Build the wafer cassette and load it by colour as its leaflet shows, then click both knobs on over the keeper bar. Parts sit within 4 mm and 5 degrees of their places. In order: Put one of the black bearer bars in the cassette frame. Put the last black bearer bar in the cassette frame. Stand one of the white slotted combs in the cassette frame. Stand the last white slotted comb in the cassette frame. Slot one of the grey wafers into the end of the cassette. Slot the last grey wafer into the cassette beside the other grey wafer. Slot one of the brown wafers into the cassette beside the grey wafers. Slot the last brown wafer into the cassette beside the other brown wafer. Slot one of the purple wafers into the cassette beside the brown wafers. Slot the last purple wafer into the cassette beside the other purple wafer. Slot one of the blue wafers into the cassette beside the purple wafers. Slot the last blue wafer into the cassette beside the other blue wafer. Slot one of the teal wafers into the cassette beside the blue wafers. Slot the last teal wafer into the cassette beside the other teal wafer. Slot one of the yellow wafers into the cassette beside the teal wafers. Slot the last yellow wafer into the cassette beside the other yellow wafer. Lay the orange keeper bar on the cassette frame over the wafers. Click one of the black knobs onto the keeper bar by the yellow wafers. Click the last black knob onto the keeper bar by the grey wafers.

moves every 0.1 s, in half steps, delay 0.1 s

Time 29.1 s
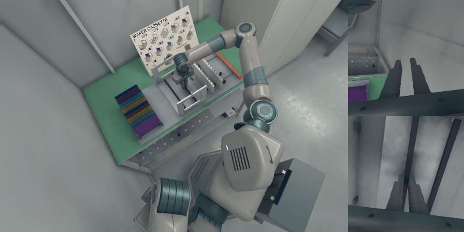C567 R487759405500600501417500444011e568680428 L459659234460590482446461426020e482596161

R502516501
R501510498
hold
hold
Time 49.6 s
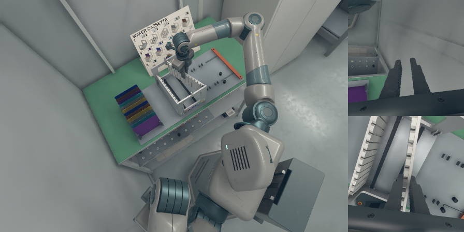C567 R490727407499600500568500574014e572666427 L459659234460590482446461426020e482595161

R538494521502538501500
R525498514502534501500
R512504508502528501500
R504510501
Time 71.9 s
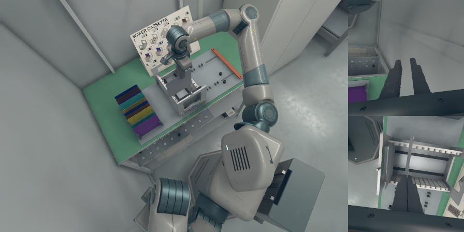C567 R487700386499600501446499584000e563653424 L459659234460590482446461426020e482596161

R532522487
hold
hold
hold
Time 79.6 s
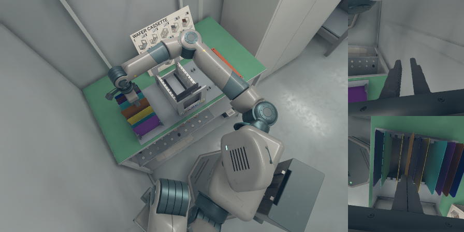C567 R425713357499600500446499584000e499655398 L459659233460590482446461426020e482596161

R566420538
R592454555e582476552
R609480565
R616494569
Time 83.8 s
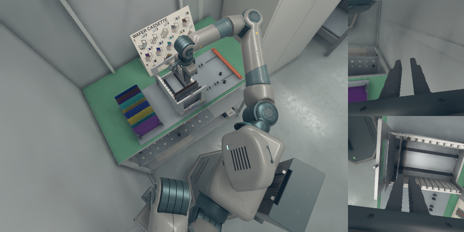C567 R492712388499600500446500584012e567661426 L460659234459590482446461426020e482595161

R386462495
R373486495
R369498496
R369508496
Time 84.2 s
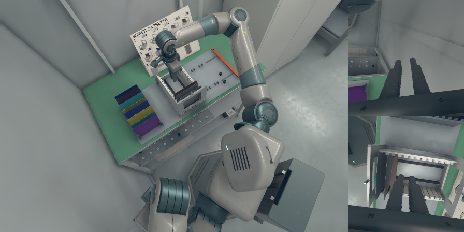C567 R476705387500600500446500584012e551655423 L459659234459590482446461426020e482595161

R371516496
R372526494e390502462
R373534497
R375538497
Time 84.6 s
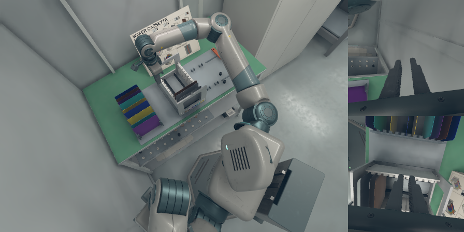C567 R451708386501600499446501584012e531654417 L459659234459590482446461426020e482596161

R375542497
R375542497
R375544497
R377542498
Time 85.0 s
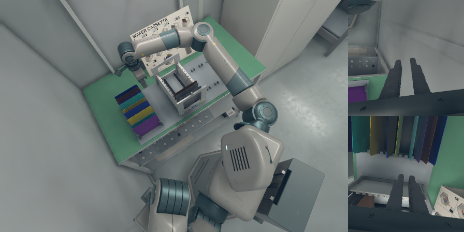C567 R430715385501600499446501584012e513657409 L459659233459590482446461426020e482596161

R381542497
R402534498
R427526498
R460514502
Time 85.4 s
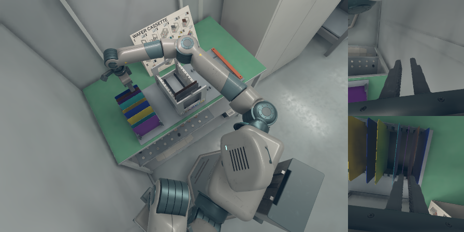C567 R411721385501600499446501584012e496662397 L459659233460590482446461426020e482596161

hold
R497502503
hold
hold
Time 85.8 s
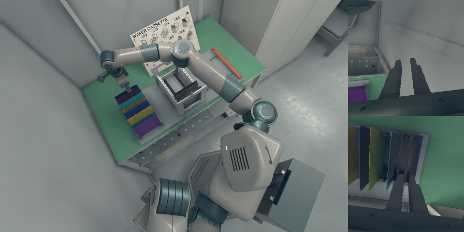C567 R407723385500600500446500584012e492663392 L459659233460590482446461426020e482596160

hold
R503510499
R504522499
R504536499
R504544499
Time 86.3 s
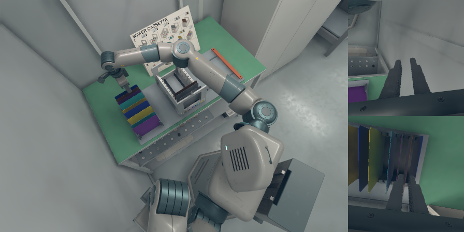C567 R407724385500600500446500584012e492664393 L459659233460590482446461426020e482596160

R504544499
R504540499
R504524499
R504510499
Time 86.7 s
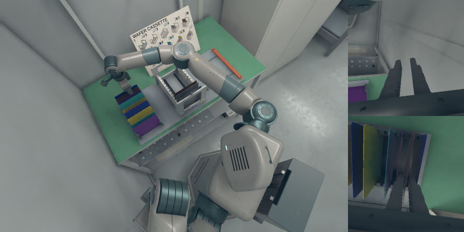C567 R407732384500600500446500584012e492668394 L459659233460590482446461426020e482596160

hold
R504500499500500500488
hold
hold
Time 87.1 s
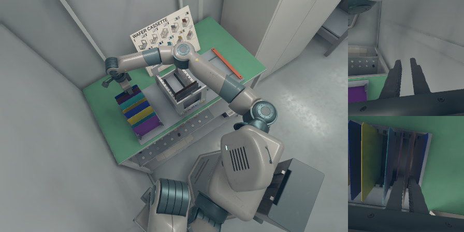C567 R407733384500600500446500584012e492669394 L459659233460590482446461426020e482596160

R502498501
R502496501
R502480501
R502458501
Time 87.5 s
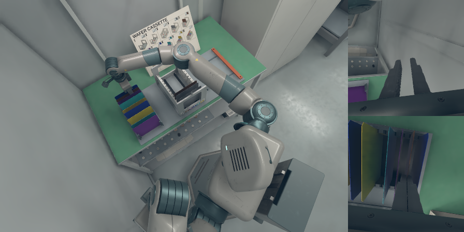C567 R407733384500600500446500584000e492669394 L459659233460590482446461426020e482596161

R503422499
R503392499
R504372499
R508368502
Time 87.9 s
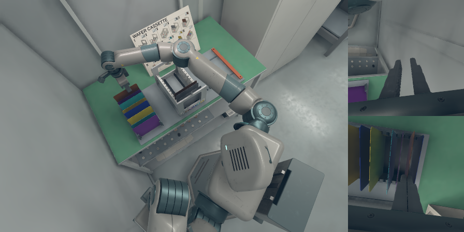C567 R407720384500600500447500585000e492663393 L459659233460590482446461426020e482596160

R531384516
R559408534
R588442554
R607470566
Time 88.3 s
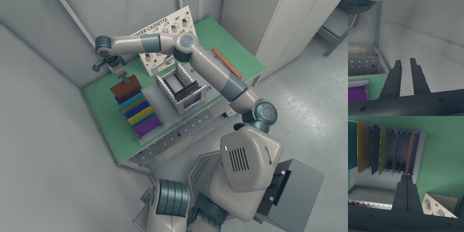C567 R412702388500600500446499584000e495653392 L459659233460590482446461426020e482596161

R616490571e606494581
R621496568
R625498557
R629500542
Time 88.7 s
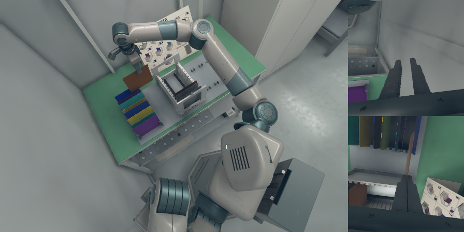C567 R431700400499600501446499584000e512651406 L459659234460590482446461426020e482596161

R632500515
R635498493
R634498474
R634498463
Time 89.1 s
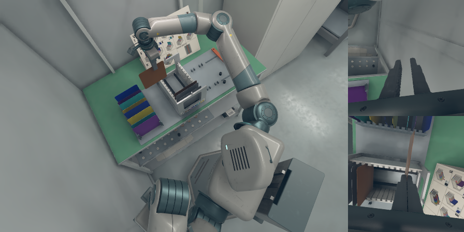C567 R453700403499600501446499584000e532652417 L459659234460590482446461426020e482596160

R633500459e605508527
R633500459e606506522
R633500459e606508517
R628502461e601512514
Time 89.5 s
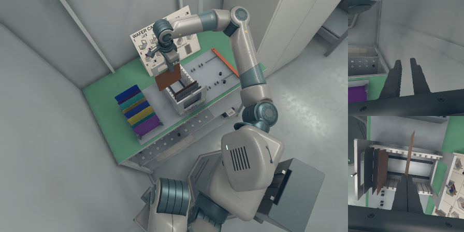C567 R475700397499600501446498584000e551654423 L459659234460590482446461426020e482596161

R600512469
R566524479
R532524487
hold
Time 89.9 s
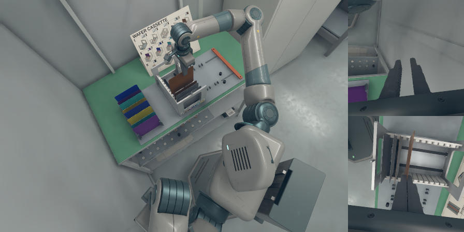C567 R491703393499600501446499584000e566656425 L460659234460590482446461426020e482595161

hold
hold
hold
R503508497
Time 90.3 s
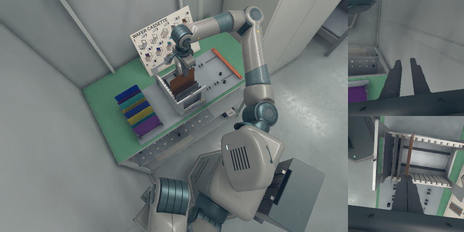C567 R491704392500600500446500584000e567657425 L459659234460590482446461426020e482595161

R503520499
R501536498
R501548498
R501566496
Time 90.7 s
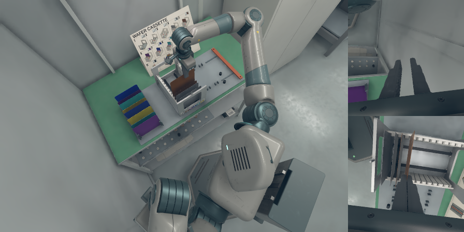C567 R492707392500600500446500584000e567659425 L459659234460590482446461426020e482595161

R503582499
R501586498e506534506
R501580498
R501560498
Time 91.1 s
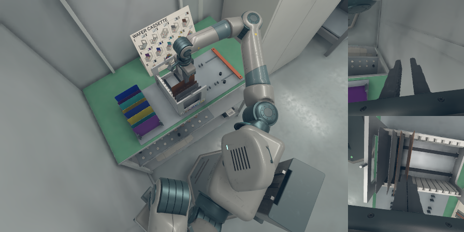C567 R491722392500600500446500584000e568664427 L459659234460590482446461426020e482595161

R503540497500500500512
R503520497
hold
R501502498
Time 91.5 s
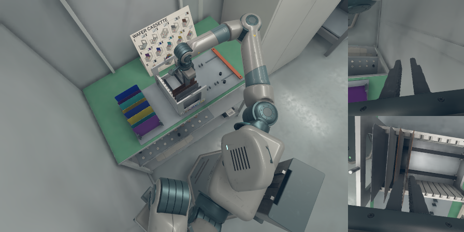C567 R492728392500600500446500584012e568668427 L459659234460590482446461426020e482596161

hold
hold
hold
R501480498
R501458498
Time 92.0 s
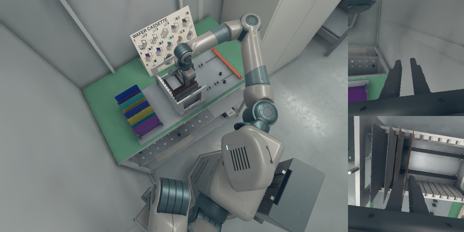C567 R492729392500600500446500584012e568668427 L459659234460590482446461426020e482596161

R501422498
R496396492
R480390477e466442489
R458400455
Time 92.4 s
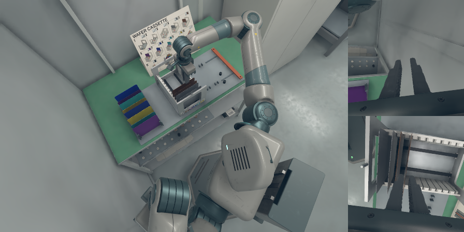C567 R491716392500600500446500584012e568664426 L459659234460590482446461426020e482596161

R435432433
R418462417
R407488409
R406504407e376472466
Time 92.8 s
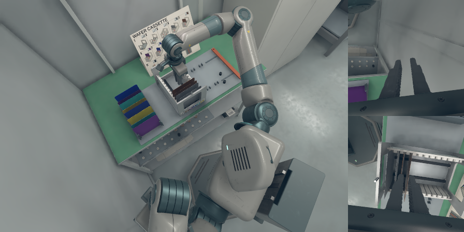C567 R480705381500600500446500584012e554654423 L459659234459590482446461426020e482596161

R408516407499500502500
R410526408
R409536410
R409542410
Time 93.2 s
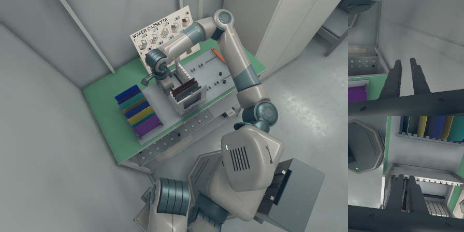C567 R464708365500600500446500584012e534651417 L459659233459590482446461426020e482595161

R411546412e389510447
R413548413e393512442
R414546414
R416544416
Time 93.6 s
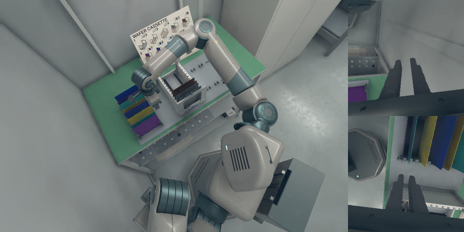C567 R449716350501600500446500584012e514652408 L459659233460590482446461426020e482595161

R430536431
R450528448
R471516472
hold
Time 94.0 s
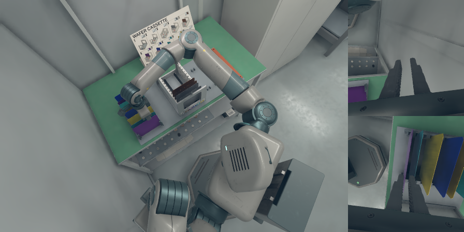C567 R438723339500600500446500584012e500655398 L459659233460590482446461426020e482596161

R499500497
hold
R503498499
hold
R503504499
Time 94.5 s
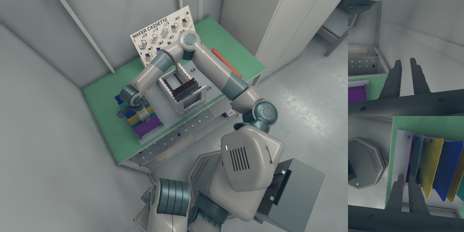C567 R437723338500600500446500584012e498656397 L459659233460590482446461426020e482596161

R503514499
R502528501
R502542501
R503546499
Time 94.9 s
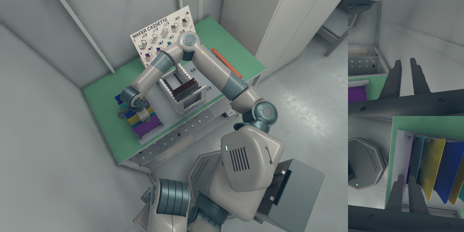C567 R436726338500600500446500584012e498657397 L459659233460590482446461426020e482596161

R505542497
R505530497
R504516499
hold
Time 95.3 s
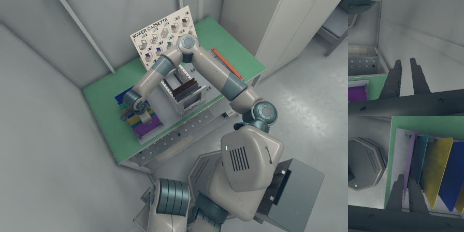C567 R437733338500600500446500584012e497661397 L459659233460590482446461426020e482596161

R502500501
R502498501500500500488
hold
hold
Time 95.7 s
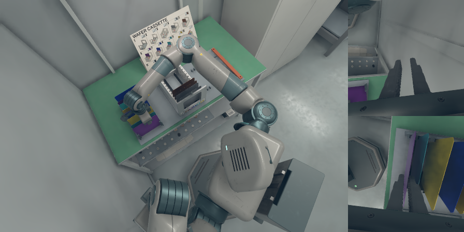C567 R437733338500600500446500584000e497662398 L459659233460590482446461426020e482596161

hold
R503488499
R503470499
R502440501
R502408501e507446490
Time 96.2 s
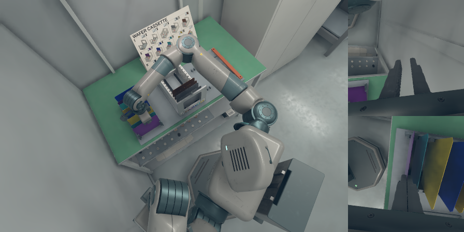C567 R437732338500600500446500584000e497661397 L459659233460590482446461426020e482596161

R504382501e509430484
R504366499
R504362499
R504362501
